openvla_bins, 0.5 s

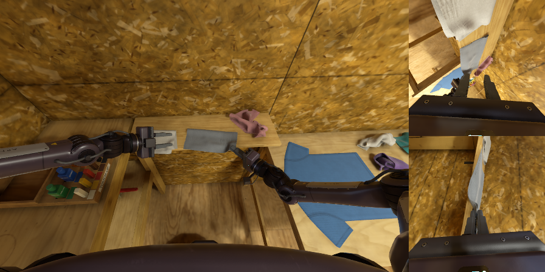R 135 59 742, -66 -49 58, -20 -63 -75, 3. L -144 15 646, 73 -7 68, 0 -99 -10, 30. Base. Head 0 52. Camera 1635, 0 -62 -79

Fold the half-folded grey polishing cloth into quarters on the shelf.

121 115 117 121 180 86 13 128 128 128 128 128 128 69 128 128 128 128 128
